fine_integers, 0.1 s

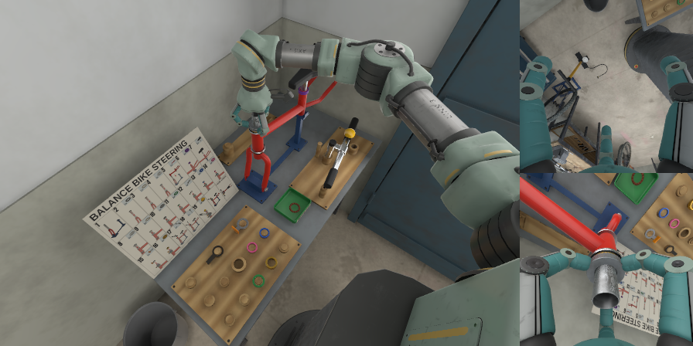R 590 -402 320, 0 0 -100, 0 100 0, 38, tips 0 -28 132, 23 14 132, -23 13 132. L 409 350 593, 0 0 -100, 0 -100 0, 142, tips 0 82 147, 71 -41 147, -71 -41 147. Base. Camera 246 47 897, 34 -45 -82, -82 -57 -3
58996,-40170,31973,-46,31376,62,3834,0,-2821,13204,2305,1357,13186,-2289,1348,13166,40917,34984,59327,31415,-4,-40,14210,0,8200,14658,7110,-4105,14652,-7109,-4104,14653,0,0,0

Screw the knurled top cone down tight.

58874,-40483,32134,9278,30016,-3,2351,0,-1530,12531,520,219,11967,-540,204,11965,40852,34971,59352,31426,-1,-21,14210,0,8202,14656,7110,-4105,14652,-7111,-4104,14652,-21,-9,-5
